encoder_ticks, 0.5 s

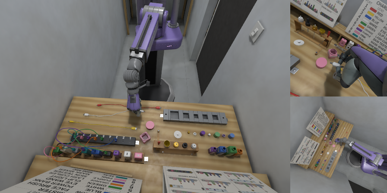R joints 22 81 20 21 -48 -17, 629 -149 124, 3 19 -98, 98 -18 0, 0, tips 18 36 104, 19 58 104, 7 32 71, -8 29 65, -17 31 57. Torso joints 692. Base. Camera 1027 -141 891, -55 4 -83, 9 100 -2
2293,2975,20,2287,1502,1859,0,18,36,104,19,58,104,7,32,71,-8,29,65,-17,31,57,692,0,0,2048

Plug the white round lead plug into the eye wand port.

2123,3119,9,1746,1385,2068,0,19,46,98,21,49,98,7,33,70,-8,29,64,-16,31,57,692,0,0,2048
